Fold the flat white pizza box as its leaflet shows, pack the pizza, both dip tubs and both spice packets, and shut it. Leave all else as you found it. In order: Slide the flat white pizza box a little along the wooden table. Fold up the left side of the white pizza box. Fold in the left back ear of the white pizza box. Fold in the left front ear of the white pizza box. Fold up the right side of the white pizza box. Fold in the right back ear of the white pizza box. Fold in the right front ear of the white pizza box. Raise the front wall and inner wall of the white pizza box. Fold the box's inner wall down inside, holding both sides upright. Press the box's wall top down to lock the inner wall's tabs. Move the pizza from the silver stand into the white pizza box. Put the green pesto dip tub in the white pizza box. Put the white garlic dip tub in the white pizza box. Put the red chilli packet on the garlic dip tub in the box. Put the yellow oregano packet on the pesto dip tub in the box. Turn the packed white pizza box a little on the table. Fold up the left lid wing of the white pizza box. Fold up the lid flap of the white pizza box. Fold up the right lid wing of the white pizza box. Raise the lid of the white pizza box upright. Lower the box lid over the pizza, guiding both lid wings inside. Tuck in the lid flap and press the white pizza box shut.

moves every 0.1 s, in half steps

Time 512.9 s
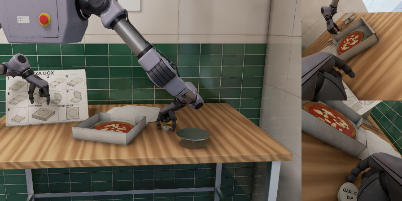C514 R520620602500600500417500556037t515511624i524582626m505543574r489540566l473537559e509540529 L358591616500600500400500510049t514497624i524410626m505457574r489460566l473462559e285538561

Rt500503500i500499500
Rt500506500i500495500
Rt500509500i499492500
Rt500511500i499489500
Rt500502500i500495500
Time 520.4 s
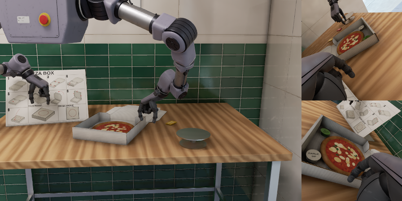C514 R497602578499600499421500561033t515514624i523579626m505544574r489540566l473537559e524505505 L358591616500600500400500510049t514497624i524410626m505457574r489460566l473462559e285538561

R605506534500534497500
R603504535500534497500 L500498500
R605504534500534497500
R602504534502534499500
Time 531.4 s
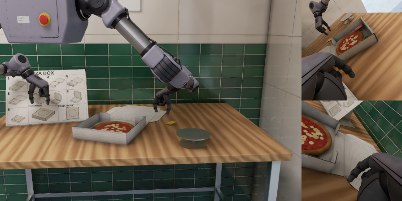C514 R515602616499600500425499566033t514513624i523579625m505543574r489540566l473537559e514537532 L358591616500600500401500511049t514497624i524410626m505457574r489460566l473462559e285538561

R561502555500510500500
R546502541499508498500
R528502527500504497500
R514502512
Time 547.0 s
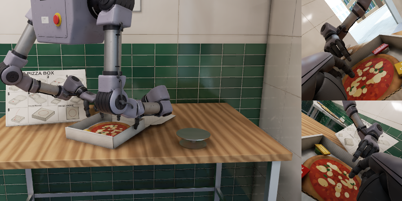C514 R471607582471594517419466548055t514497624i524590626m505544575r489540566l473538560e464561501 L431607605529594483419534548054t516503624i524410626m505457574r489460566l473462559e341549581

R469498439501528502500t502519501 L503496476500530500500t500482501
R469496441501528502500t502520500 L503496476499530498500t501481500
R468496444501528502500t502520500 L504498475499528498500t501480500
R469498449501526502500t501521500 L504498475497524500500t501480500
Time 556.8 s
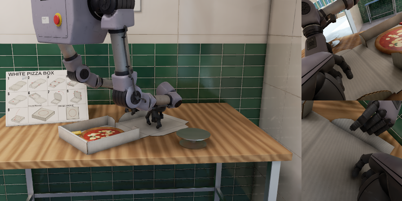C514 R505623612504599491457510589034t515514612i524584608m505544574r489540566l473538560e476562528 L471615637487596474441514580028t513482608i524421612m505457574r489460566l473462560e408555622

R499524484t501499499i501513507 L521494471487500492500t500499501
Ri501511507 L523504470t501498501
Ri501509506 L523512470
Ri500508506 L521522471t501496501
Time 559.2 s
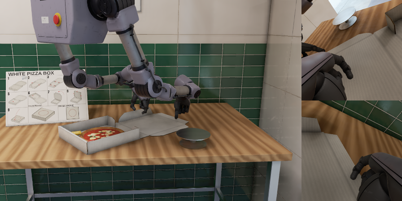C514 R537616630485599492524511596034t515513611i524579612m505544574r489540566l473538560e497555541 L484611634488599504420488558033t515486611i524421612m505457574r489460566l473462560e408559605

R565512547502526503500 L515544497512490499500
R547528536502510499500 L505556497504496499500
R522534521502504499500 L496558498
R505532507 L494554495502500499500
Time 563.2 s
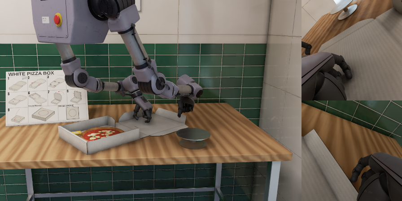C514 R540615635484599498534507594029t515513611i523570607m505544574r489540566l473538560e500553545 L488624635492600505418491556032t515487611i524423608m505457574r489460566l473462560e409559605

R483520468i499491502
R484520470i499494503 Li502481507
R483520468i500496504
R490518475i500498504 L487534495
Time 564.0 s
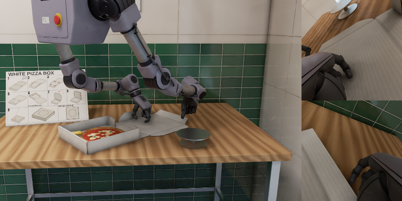C514 R545620637483598495532510594030t515513611i523572614m505544574r489540566l473538560e505549550 L486623635492599507417489555034t515487611i524419611m505457574r489460566l473462560e408560603

R492542489i501507498
R480522478 L484528484
R476510476i500503499 Li501488505
R479502480i500502500
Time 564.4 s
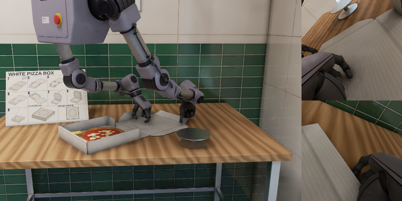C514 R543623635484599495533510594033t516513611i524579612m505544574r489540566l473538560e504550549 L486622635492599507417489554033t515486611i524419611m505457574r489460566l473462560e408560603

R484494484 Li501488505
R490486490 Li501489505
R492480489
R489478488
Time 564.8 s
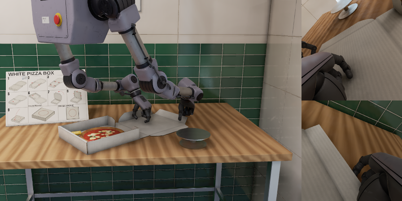C514 R541619634484599495533510594034t516513611i524581612m505544574r489540566l473538560e501552546 L487623635492599506417489554033t515486611i524420611m505457574r489460566l473462560e408560603

R485480486 Li501489505
R483482483
R478484479i500498500 Li501489505
R473488475497498502500i500497499
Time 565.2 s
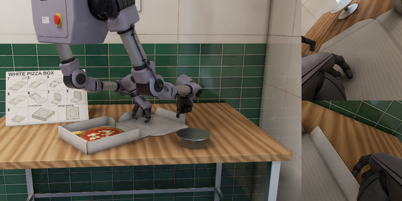C514 R538615631484599494533511594035t516513611i524583613m505544574r489540566l473538560e498555542 L487623635491599506417489554033t515486611i524420611m505457574r489460566l473462560e408560603

R471494476486498505500i500495499 Li501490505
R472498478480500507500
R471506476487500506500i500494499
R470516475
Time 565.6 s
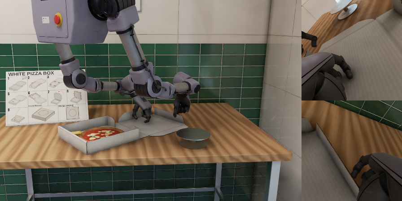C514 R533614627481597486533520592035t516513611i524582612m505544574r489540566l473538560e496556542 L487623634491599506417489555032t515486611i524421611m505457574r489460566l473462560e408560603

R470526475i500493499
R474532477
R478538476
R482538478
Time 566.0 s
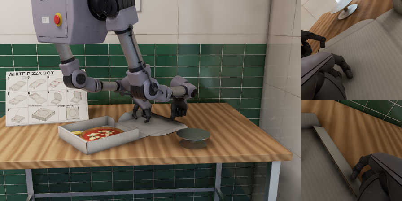C514 R530619624480597486532520593033t516513611i524578611m505544574r489540566l473538560e493557539 L486623634491599506417489555033t515486611i524420611m505457574r489460566l473462560e408560603

R487526482
R491514487
Ri500499501
hold
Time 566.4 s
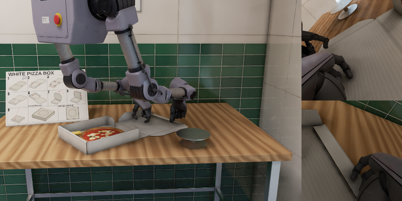C514 R529621623480597486532520593032t516513611i524577611m505544574r489540566l473538560e492558538 L486623634492599506417489555033t515486611i524421611m505457574r489460566l473462560e408560603

Ri500500501
Ri500501501 Li501490505
R494506492
R499488496i500502502
R508468501
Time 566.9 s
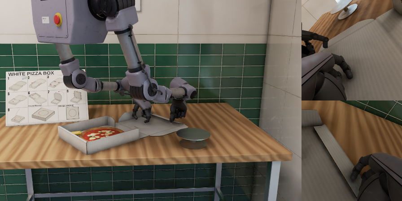C514 R529620623480597486532520593033t516513611i524577612m505544574r489540566l473538560e492558538 L487623634492599506417489555033t515486611i524421611m505457574r489460566l473462560e408560603

R521460512505500497500i500502501
R527460520511500495500
R519460513512500496500
R507464503510498498500i500500499
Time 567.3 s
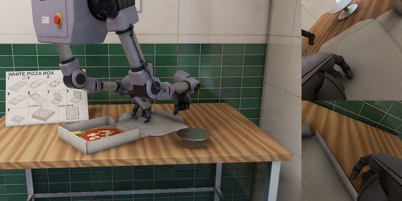C514 R535610628483598492532513594034t516513611i524579613m505544574r489540566l473538560e495557539 L487623634492599506417489554033t515486611i524421611m505457574r489460566l473462560e408560603

R492480486507488500500
R482496471505478504500 Li501490505
R471504455507466507500
R465504446509456509500
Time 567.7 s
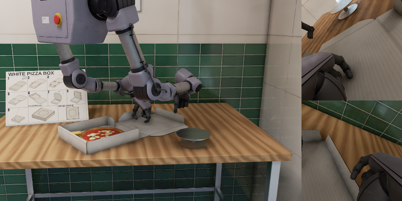C514 R533607624483598495521509597034t516513611i524579612m505544574r489540566l473538560e496558533 L487623634492599506417490554033t515486611i524421611m505457574r489460566l473462560e408560603

R462506439509452509500
R462504439509452509500 Li501491506
R462504439508452511500
R462504439508450511500
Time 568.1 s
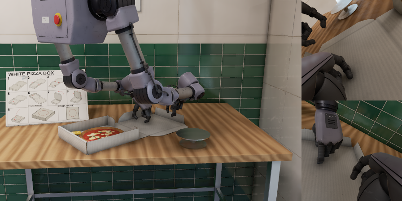C514 R525607612480598495485502599034t516513611i524579612m505544574r489540566l473538560e497558525 L487623634492599506417490554032t515486611i524421612m505457574r489460566l473462560e408560603

R462506442509450509500 Li501490505
R462506442509450509500
R460506440507450510500
R463508440507454510500
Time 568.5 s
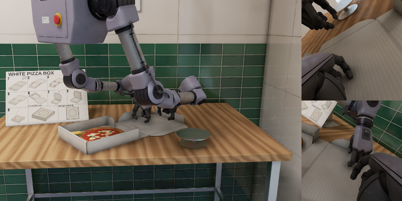C514 R517607600476597493449493586034t516513611i524579612m505544574r489540566l473538560e497558520 L487622634492599506417490554032t515486611i524421612m505457574r489460566l473462560e408560603

R474522445506462508500 L480530489i501489505
R484540453505470507500 L482534488
R493558466501482504500 L481536487
R501566477 L479536488
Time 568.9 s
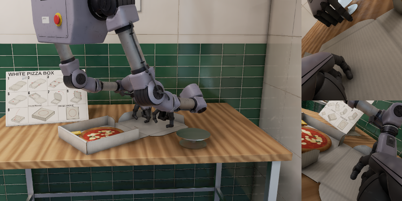C514 R513615589473596491429486569034t516513611i524579612m505544574r489540566l473538560e498558519 L487623634492599506417490554032t515486611i524422611m505457574r489460566l473462560e408560603

R500552490
R495534496 Li501487505
R485518506
R478504513
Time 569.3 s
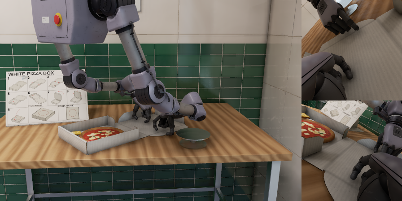C514 R513623590473596490428487569033t516513611i524579612m505544574r489540566l473538560e498558522 L487623634492600506417490555032t515486611i524422611m505457574r489460566l473462560e408560603

R480492509 Li501487506
R487484502t499502500 L478534489
R498498490t499504499 Li501486506
R506516481t499505498
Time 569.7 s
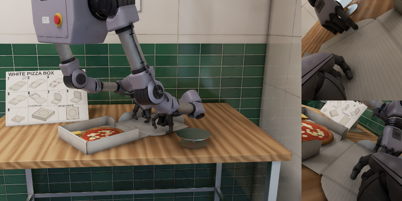C514 R513621590473596490428487569035t516511612i524579612m505544574r489540566l473538560e497558522 L487623634492600506417490554032t515486611i524422610m505457574r489460566l473462560e408560603

R499518491t499504498 L480534485
R486506505t500501499 L483534483
R479504512t500499501 L485534481
R478504513501500502500 L485532479
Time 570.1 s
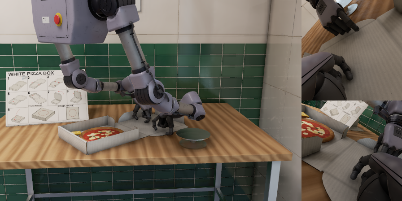C514 R513623590474596490428488569035t517512611i524579612m505544574r489540566l473538560e497558523 L488623633492599506417490554030t515486611i523426610m505457574r489460566l473462560e408560602

R475504513t498502500 L485532479i501482507
R474506511 L483532480
R477508509t496507499 L482530481i502477506
Rt496509498 Li502474506
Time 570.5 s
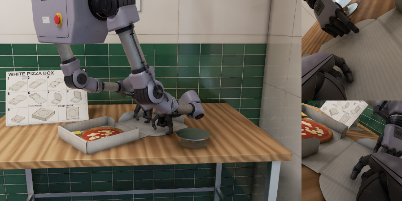C514 R512622592474596489428488569039t518507612i524579612m505544574r489540566l473538560e497558524 L489623633492599507417489554028t515486611i523431610m505457574r489460566l473462560e409559602

Rt496510498 Li502473505
Rt495511497 Li503471505
Rt495512497 Li503470505
Rt495513496 L480532485i503470505
R477504509t495514496 L480536485i503469504
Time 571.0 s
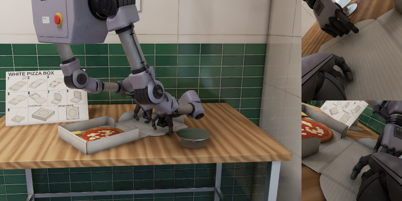C514 R512622591475596489428489569038t517508612i524579612m505544574r489540566l473538560e497558524 L488624632492599507417489555029t515486611i523428609m505457574r489460566l473462560e409559602

R477500509t495514495 L480540485
R478496510t495515495 Li503468504
R479494512t496515494 Li503467505
R479492512 Lt500501500
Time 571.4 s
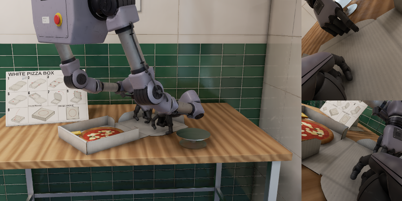C514 R512622591474596489429488569038t514508613i524579612m505544574r489540566l473538560e497559523 L488624632492600506417490555029t515486611i523427607m505457574r489460566l473462560e408560602

R480492514t497516494 Li503467504
R480492514t497516493
R480490514 Lt500501501i503467504
R479490515t498516493
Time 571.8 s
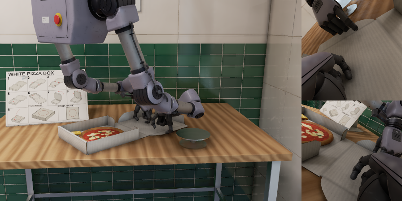C514 R512620591474596489429488569038t513508613i524579612m505544574r489540566l473538560e496559522 L488624632492600506417490555031t515486611i524424607m505457574r489460566l473462560e408560602

R480492517
R480492517t499516492
R480492517 Li503470505
R480492517
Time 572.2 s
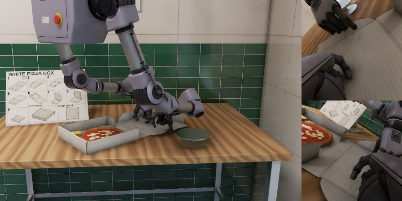C514 R512619591474596489429488569037t514509613i524579612m505544574r489540566l473538560e496559522 L488624632492599506417490555031t515487611i524424607m505457574r489460566l473462560e408559602

R478492518t499516492 Lt501501501i503471505
R478490518
R477492519t499515492
R477494519 Li502472505
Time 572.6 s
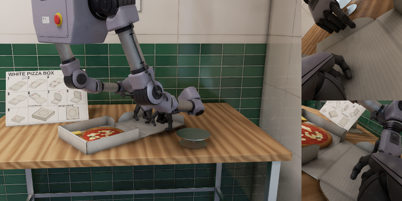C514 R511618591474596489429488569035t515512611i524579612m505544574r489540566l473538560e496559522 L488624632492599506417490555032t515487611i524424607m505457574r489460566l473462560e408559602

R475494520t499514493 Li502472506
R472496519 L480534489
R471500521 L479532490i502473506
R471500518 L477530492t501500501
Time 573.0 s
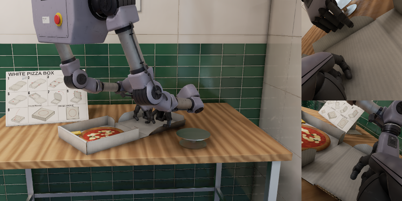C514 R510615594474596490429488569027t517520606i524579612m505544574r489540566l473538560e495559523 L488624632492599506417490555032t515487611i524423607m505457574r489460566l473462560e408559602

R471500518t496506499 L477528494
R473496517t496502501 L477526494t501500501i502476506
R477490516502500503500t497500502 L480526492t500500499i502481506
R477490519507500507500t498501502 L480524492i501484506
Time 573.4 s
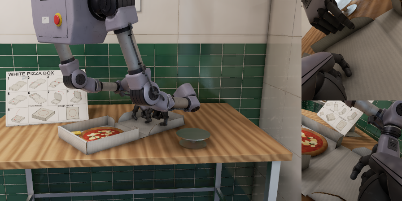C514 R506614597472596491429486569030t513517608i524579612m505544574r489540566l473538560e493560525 L486623633492599506417490555036t516487611i524416609m505457574r489460566l473462560e407560602

R474494523510500510500t499502501 L481524494i501486506
R474504526507500507500t500503501 Li501488506
R474514526t500504501 Li501490506
R473522521t500504501 Li501492506
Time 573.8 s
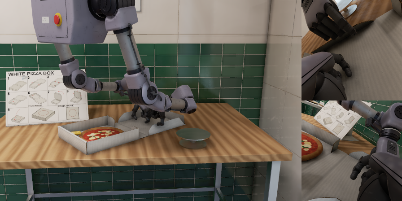C514 R502615602469595495429480568033t514514610i524579612m505544574r489540566l473538560e491560528 L486623634492600506417490555036t516487611i524416610m505457574r489460566l473462560e407560602

R477524516 Li500493506
R484518509t500505501 Li500493506
Li500494506
Rt501504501 Li500494506
